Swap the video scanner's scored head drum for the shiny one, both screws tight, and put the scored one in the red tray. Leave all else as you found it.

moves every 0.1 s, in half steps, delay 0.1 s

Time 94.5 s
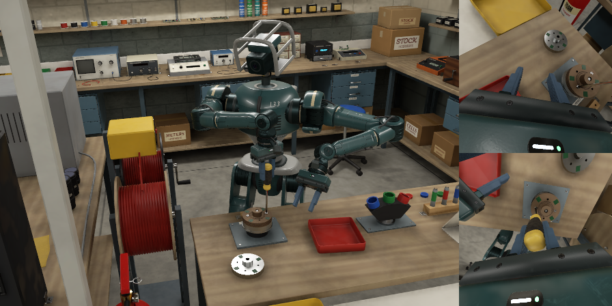C525 R530684590500600500416500445029e472643637 L559705570458571443420500559050e650656630

R500498500500514500500
R500488500500536500500
R499486498500570500500
R499492498502600499500
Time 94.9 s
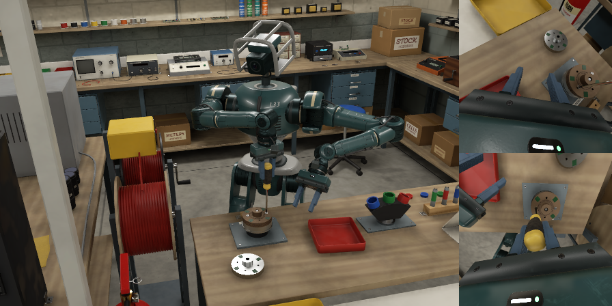C525 R529683590500600500408500461029e472642637 L559705570458571443420500559050e650656630

R497498499502614499500
R497500499500618500500
R497500499501618502500
R497498499500618500500
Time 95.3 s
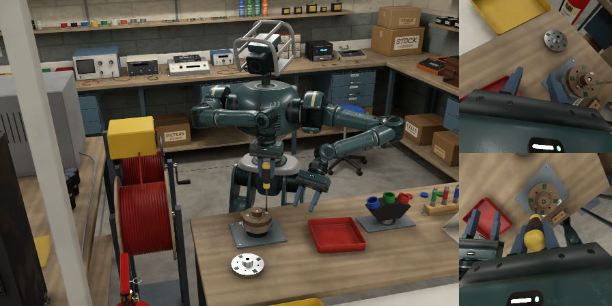C525 R529683590500600500409500542029e472641637 L559705570458571443420500559050e650656630

R498498501500620500500
R498500501500620500500
R498500501500618500500
R498500501500618500500
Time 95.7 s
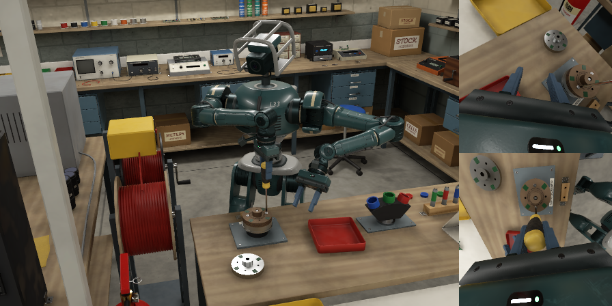C525 R529683590500600500474500596029e471639637 L559705570458571443420500559050e650656630

R499500503500618500500
R500500504500620500500
R500498504500620500500
R499498503500618500500
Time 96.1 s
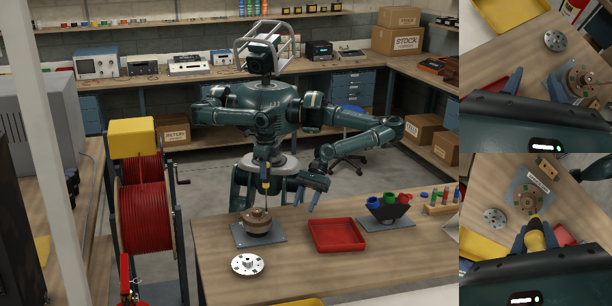C525 R528683591500600500557500582029e471638638 L559705570458571443420500559050e650656630

R501500502500618500500
R501500502502620499500
R503500501502618499500
R503500501500618500500
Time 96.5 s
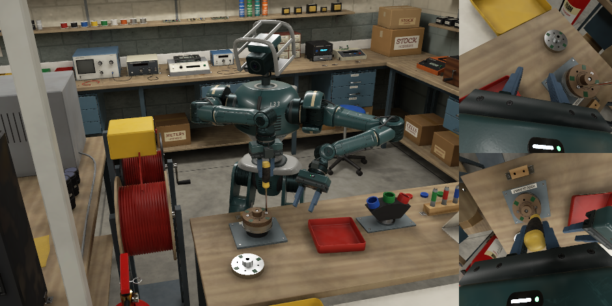C525 R528682591500600500600500510029e470637638 L559705570458571443420500559050e650656630

R503500501500618500500
R503500501500616500500
R503500501500606500500
R503502501501588502500
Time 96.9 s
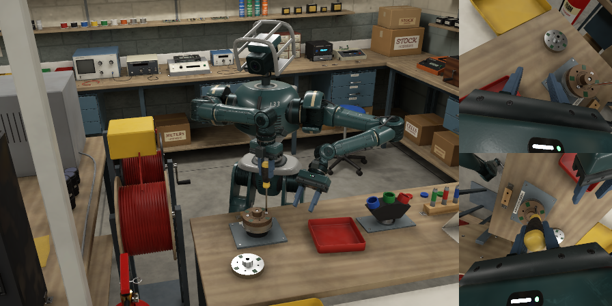C525 R529683591500600500573500432029e471635638 L559705570458571443420500559050e650656630

R502510499501556502500
R502516499500518500500
R498512501499460498500
R496506500500410500500
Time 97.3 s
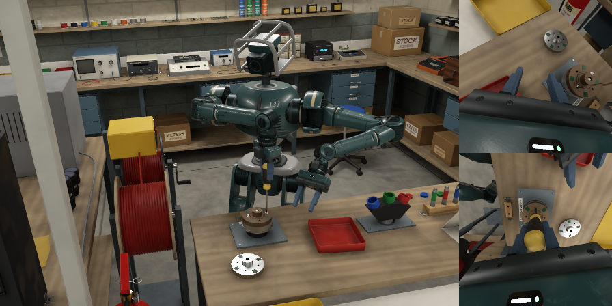C525 R529684591500600500550500414029e471634638 L559705570458571443420500559050e650656630

R497506499500384500500
R497506499500378500500
R497506497500378500500
R497506497500378500500
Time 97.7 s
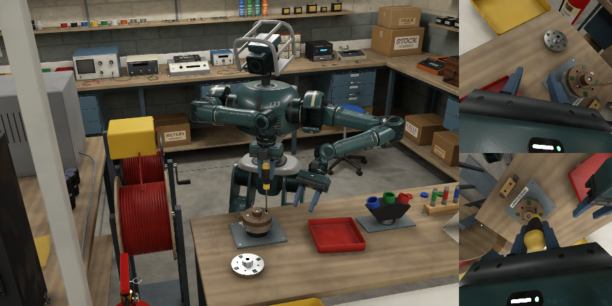C525 R529684591500600500597500478029e470636638 L559705570458571443420500559050e650656630

R497506497500378500500
R497506497498378501500
R499506496500378500500
R499506496500378500500
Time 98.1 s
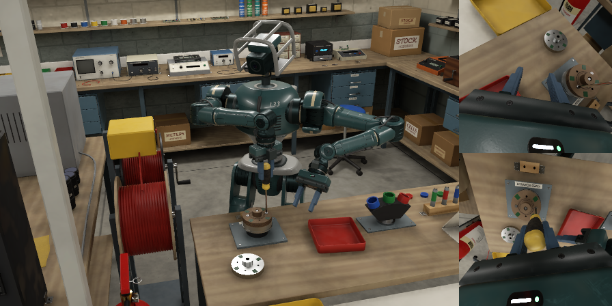C525 R528684591500600500580500561029e470638638 L559705570458571443420500559050e650656630

R500506496500378500500
R501506497500376500500
R501506497500376500500
R501506497499378498500
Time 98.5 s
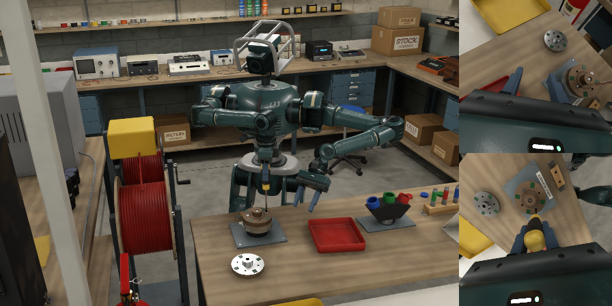C525 R529684590500600500504500600029e471640637 L559705570458571443420500559050e650656630

R501506497499378498500
R502506499500378500500
R504506499500378500500
R502506499500378500500
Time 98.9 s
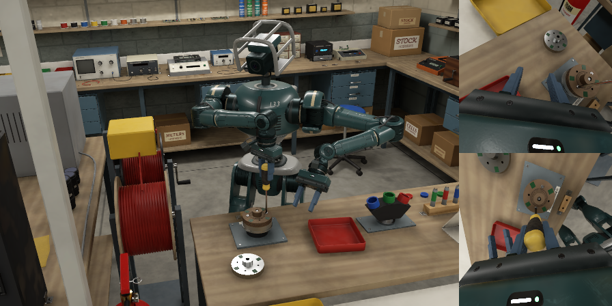C525 R529684590500600500426500567029e471641637 L559705570458571443420500559050e650656630

R502506499500378500500
R503506501500378500500
R501506502500378500500
R501506502500386500500
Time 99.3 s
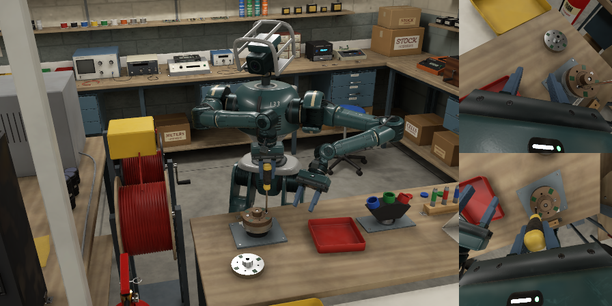C525 R530684590500600500401500486029e472642637 L559705570458571443420500559050e650656630

R500506500502426499500
R500506500502470499500
hold
hold
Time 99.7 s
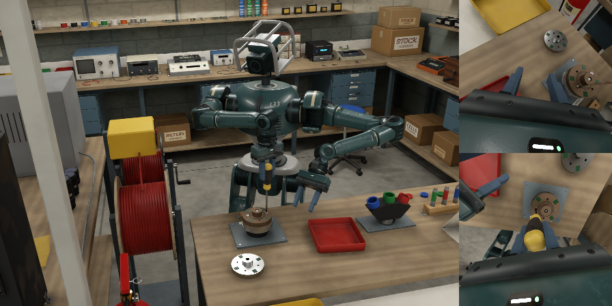C525 R530684590500600500416500445029e472642637 L559705570458571443420500559050e650656630

R500496500500514500500
R499488498500534500500
R499486498502568499500
R497492499502600499500
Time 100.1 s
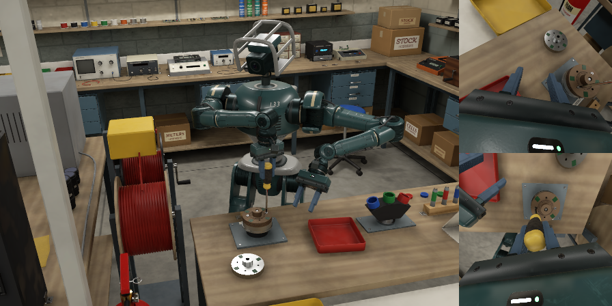C525 R530683590500600500408500461029e472641637 L559705570458571443420500559050e650656630

R497498499500616500500
R497500499500618500500
R497500499500618500500
R497500499500618500500
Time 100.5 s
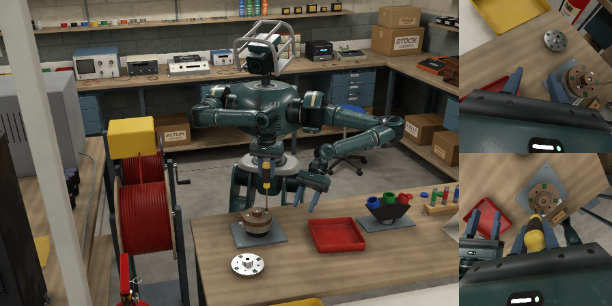C525 R529682590500600500414500551029e472640637 L559705570458571443420500559050e650656630

R498500501500620500500
R499500503500618500500
R499498503500618500500
R498498501500618500500
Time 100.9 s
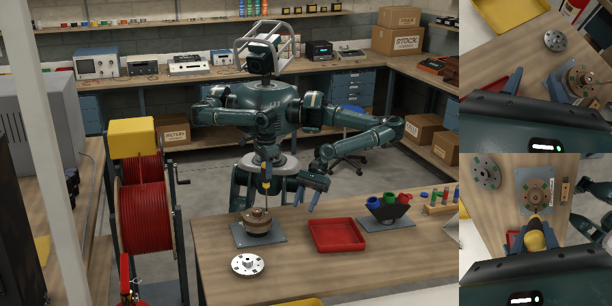C525 R529682590500600500473500596029e471639637 L559705570458571443420500559050e650656630

R498500501502618499500
R499500503502620499500
R499500503500620500500
R501498504501618502500
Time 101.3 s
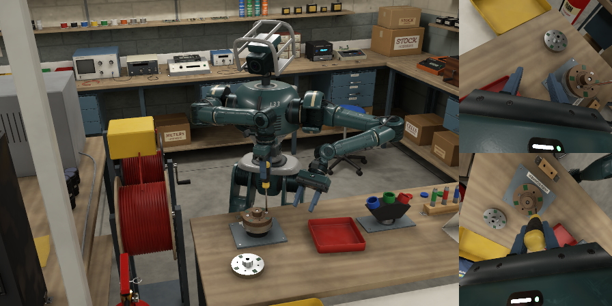C525 R528682590500600500557500582029e471638638 L559705570458571443420500559050e650656630

R501500504501618502500
R503500501500620500500
R503500501500620500500
R501498502500618500500
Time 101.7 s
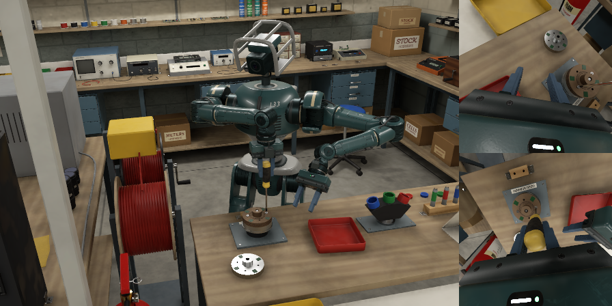C525 R529682591500600500600500510029e471636638 L559705570458571443420500559050e650656630

R503500501500618500500
R502500499500616500500
R502500499500606500500
R502502499500588500500
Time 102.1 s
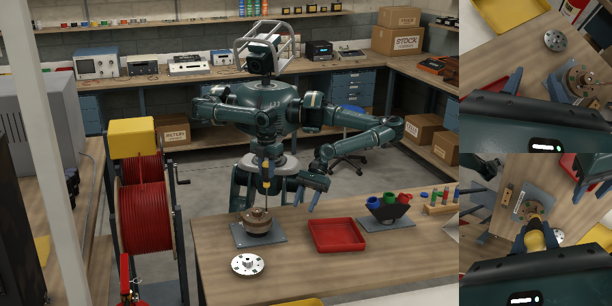C525 R529682591500600500573500432029e471634639 L559705570458571443420500559050e650656630

R503510501502556499500
R500516500500518500500
R498514501500460500500
R498506501500410500500
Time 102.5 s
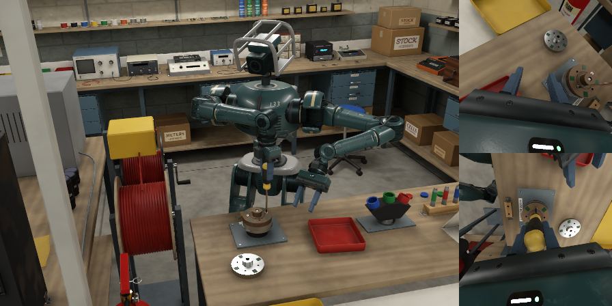C525 R529684591500600500550500414029e471633639 L559705570458571443420500559050e650656630

R497506499500384500500
R497506499500378500500
R497506499500378500500
R497506499500378500500
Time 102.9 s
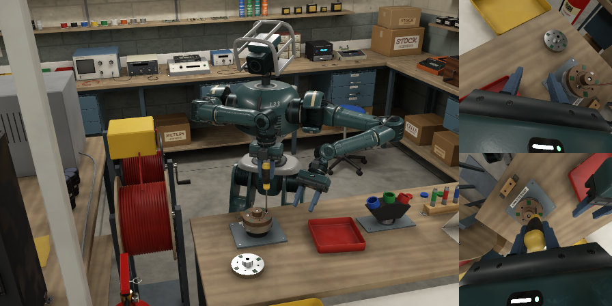C525 R529684591500600500597500478029e471635638 L559705570458571443420500559050e650656630

R497506497500378500500
R497506497500378500500
R499506496500378500500
R499506496500378500500
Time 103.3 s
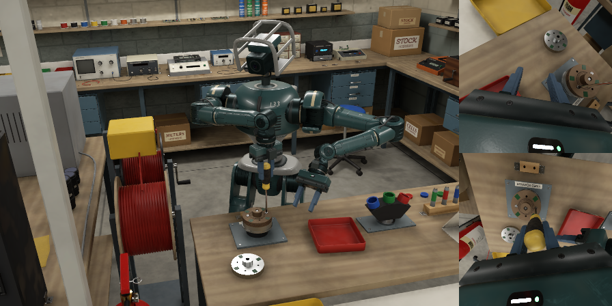C525 R528684591500600500580500560029e470637638 L559705570458571443420500559050e650656630

R499506498500376500500
R501506497500378500500
R501506497500378500500
R501506497500378500500
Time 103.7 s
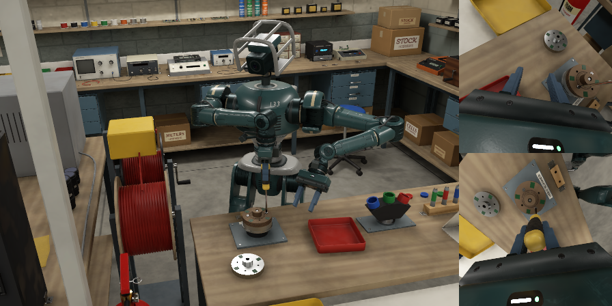C525 R529684590500600500504500600029e471639637 L559705570458571443420500559050e650656630

R501506497499376498500
R501506497500378500500
R502506499500378500500
R502506499500378500500
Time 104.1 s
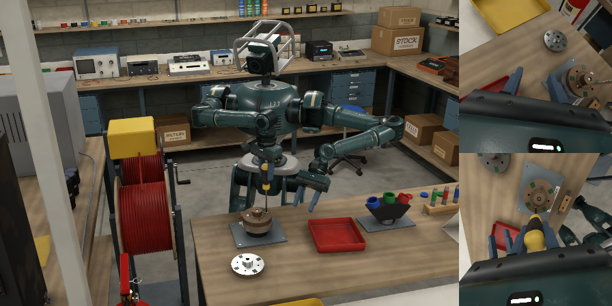C525 R529684590500600500419500558029e472641637 L559705570458571443420500559050e650656630

R502506499500378500500
R503506501500378500500
R501506502500376500500
R501506502500384500500
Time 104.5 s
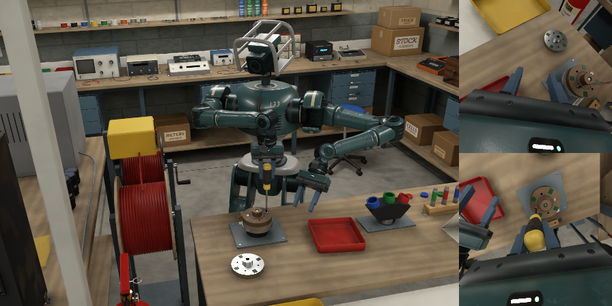C525 R530684590500600500401500486029e472641637 L559705570458571443420500559050e650656630

R500506500502426499500
hold
R500506500500494500500
hold
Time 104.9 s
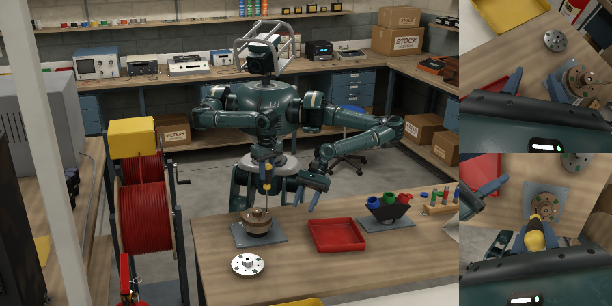C525 R530684590500600500416500446029e472642637 L559705570458571443420500559050e650656630

hold
R499496498502514499500
R499488498502534499500
R499486498500570500500
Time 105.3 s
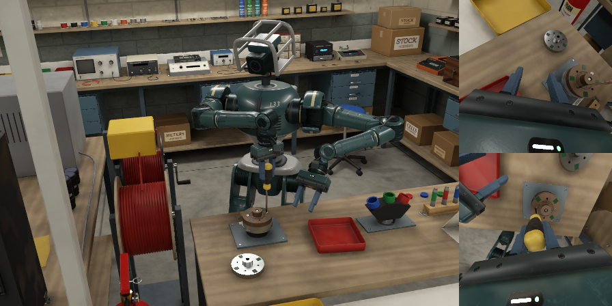C525 R530683590500600500412500452029e472642637 L559705570458571443420500559050e650656630

R498492501500600500500
R497498499500614500500
R497500497500618500500
R497500499500618500500
